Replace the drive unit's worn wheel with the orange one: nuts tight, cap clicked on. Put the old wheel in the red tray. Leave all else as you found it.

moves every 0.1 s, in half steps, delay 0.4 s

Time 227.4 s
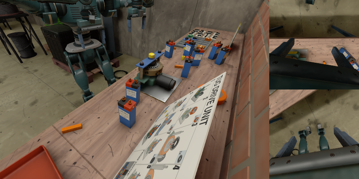C539 R446563421500600500423500436110e375502394 L505558478500600501577499564110e527519548

hold
B503500500
B512500499
B523499497
B535499496
B545499495
B554499494
B559498493
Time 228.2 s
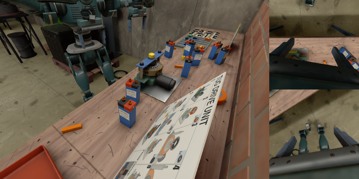C539 R447563419500600499423499436110e376502392 L506558476501600500577499564110e528519547

B563498493
B565498493
B565498492
B562498492
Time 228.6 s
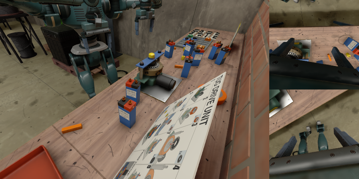C539 R459563402500600499422499437110e386502378 L519558458501600500578499563110e540519530

B557498493
B551499495
B542499496
B532499496
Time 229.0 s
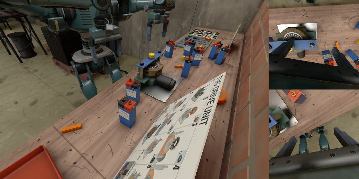C539 R474564378499600500421499439110e400502356 L535558433500600501579499561110e558519505

B521499497
B509500499
hold
hold
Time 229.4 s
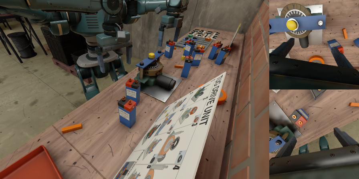C539 R485564360499600500420499440110e411502339 L547559414500600501580499559110e572519484

hold
hold
hold
hold
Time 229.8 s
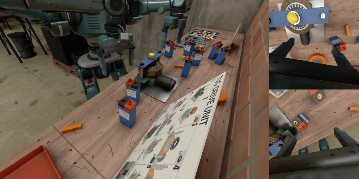C539 R486563357500600500419499441110e414502334 L548558411500600501581499559110e575519479

R506492515500504500460 L493500499500502500460
R513484532500510500460 L483502498500506500460
R517480539500512500460 L469504497500510500460
R515482535500510500460 L452504496498514501460
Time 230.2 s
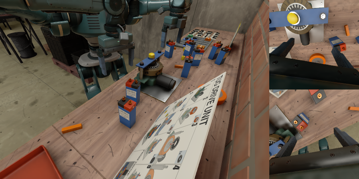C539 R486563357500600500420499441110e414502334 L548558411500600501581499559110e575519479

R510488522502506499460 L437506493498520501460
R504496507502502499460 L428506493500522500466
R500500500500502500460 L433506493500520500500
R499502498500500500466 L444506494500518500500
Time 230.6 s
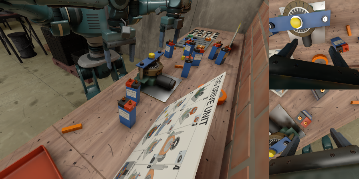C539 R489560364500600500416499446086e418500335 L544559410501600500584499555087e575519477

R500500500 L460504497501514502500
L476502497501508502500
L490502499
hold
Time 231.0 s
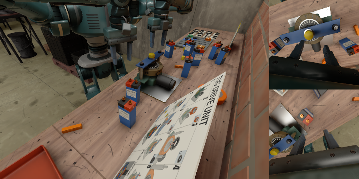C539 R490559366500600500414500448050e420499336 L529560409501600500591500541051e575519469

hold
L500500500
hold
L500508500
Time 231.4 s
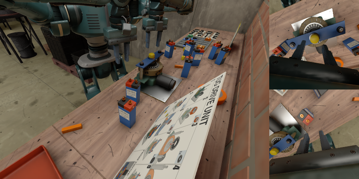C539 R490559365500600500415500448030e419499336 L525561409500600500593500536048e574519464

L501516502
L501526502
L501534502
L501536502e501510506
L501536502
L500528500
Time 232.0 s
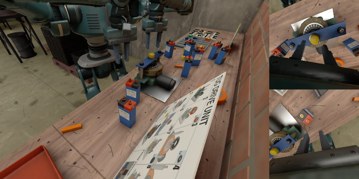C539 R490559365500600500415500448030e419499336 L525562409500600500593500536048e574520464

L500522500
L500514500
L500510500
hold
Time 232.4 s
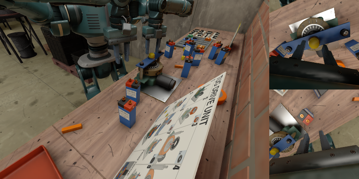C539 R490559365500600500415500448030e419499336 L525570409500600500593500537048e575523465

hold
L500500500500500500460
L500500500500500500460
L500500500500500500460
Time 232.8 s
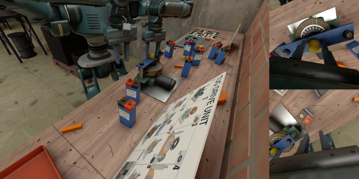C539 R490559365500600500415500448030e419499336 L525573409500600500593500536048e575525465

L500500500500500500465
hold
hold
hold
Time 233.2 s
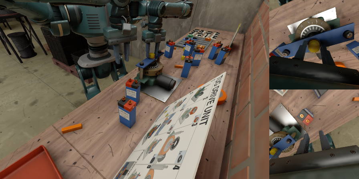C539 R490559365500600500415500448030e419499336 L525574409500600500593500536035e575525465

hold
L500496500
L500492500
R505502504500504500500 L500482500
R508502511500508500500 L500472500
R516506521500516500500 L505468497
R524510528500524500500 L513476491500496500500
R533512536500530500500 L531480477500490500500
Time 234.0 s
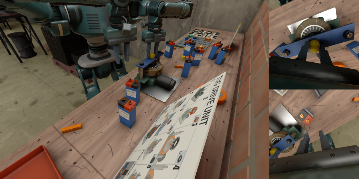C539 R490559365500600500415500448030e419499336 L525574409500600500593500536031e575525465

R537512544500534500500 L547486465500486500500
R538512545500534500500e551488522 L566498453500482500500
R540514544500536500500 L576510443500478500500
R540514544500536500500 L581524440500476500500
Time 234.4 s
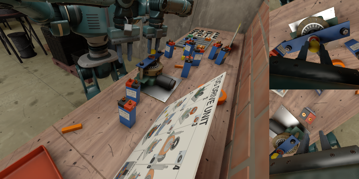C539 R493561369500600500409500458030e424498337 L526568408500600500593500537031e575522465

R537514544502536499500 L579536441499474498500
R533512539501532497500 L576550443499474498500
R527510533499526498500 L574558444499474498500e494518472
R521506523500518500500 L571564446497474499500e493516470
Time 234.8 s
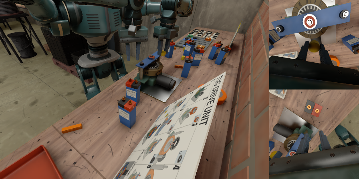C539 R501563379500600500401499483030e436497342 L539567398500600501587500550031e574523464

R512502514500518500500 L566566450497476499500
R506500506500548500500e506486511 L553574460499476498500
R501500502502582499500e501476511 L538584470499476498500
R500500500502602499500 L523592483499478498500
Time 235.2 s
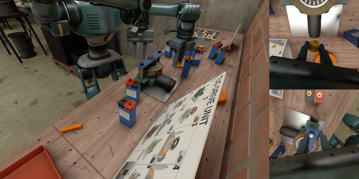C539 R509566388500600500400500507030e445496347 L556577386500600501576500565031e573527459

R500500500500606500500 L510592493500484500500
R500500500501606502500 L503582496498490501500
R501500502501604502500e499470519 L502564499497494499500
R499500503500604500500 L500546500
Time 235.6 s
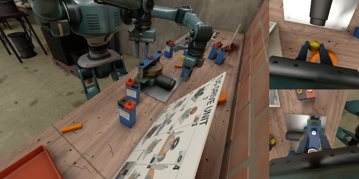C539 R510567390500600500409500542030e447494350 L567593377500600501563500578031e571532452

R499498503500604500500 L498530501
R498498501502604499500 L498516501
R500500500500604500500e501468527 L500510500
R500500500501604502500
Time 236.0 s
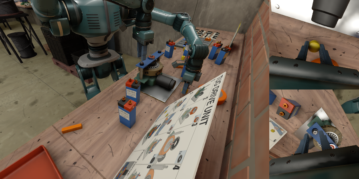C539 R510567390500600500466500594030e447488353 L569610376500600500556500583031e569540450

R502500499501604502500
R500500500501606502500
R501500502501606502500
R501500502500604500500e502466542
